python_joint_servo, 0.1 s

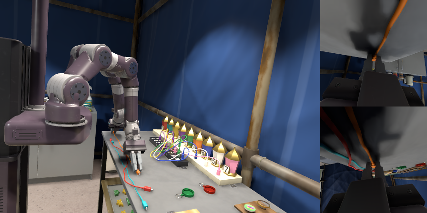R joints -34 39 45 88 -51 50 -9, 340 -158 848, 1 -71 -70, 100 2 0, 11. L joints 15 15 82 71 -90 44 -19, 336 421 848, -2 71 -71, -100 -2 0, 11. Torso joints 738. Base. Camera 81 -902 1223, 40 91 -12, 91 -39 12
right.servo_j([-0.599, 0.675, 0.786, 1.532, -0.883, 0.879, -0.163])
right.gripper.move(0.011)
left.servo_j([0.259, 0.256, 1.427, 1.231, -1.575, 0.759, -0.324])
left.gripper.move(0.011)
torso.move(0.738)
base.move(0.000, 0.000, 0.000)

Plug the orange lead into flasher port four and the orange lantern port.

right.servo_j([-0.568, 0.600, 0.765, 1.571, -0.839, 0.872, -0.179])
right.gripper.move(0.000)
left.servo_j([0.219, 0.187, 1.382, 1.301, -1.485, 0.779, -0.348])
left.gripper.move(0.000)
